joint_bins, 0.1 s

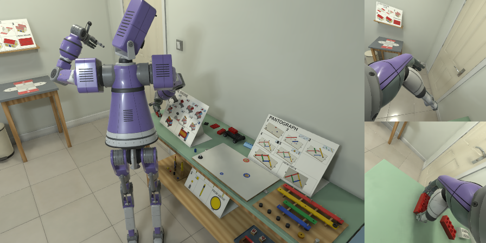R joints 74 22 -109 55 -147 28 -123, 579 -149 9, 7 -19 -98, 94 34 0, 58, tips 15 10 124, 24 83 125, 6 83 125, -10 41 63. L joints 79 47 -21 110 57 -94 89, 531 226 581, 41 -64 -65, -81 -58 6, 96, tips 15 12 123, 21 -106 124, 4 -106 125, -13 -107 122. Torso joints 520. Base. Camera -1324 -158 981, 87 -9 -48, -10 -99 -1

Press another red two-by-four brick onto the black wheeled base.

133 133 128 138 130 133 128 114 128 128 128 128 128 128 128 128 128 128 128 127 128 128 128 128 128 128 128 255 128 128 128 128 128 128 128 128 128 128 128 128 128 128 128 128
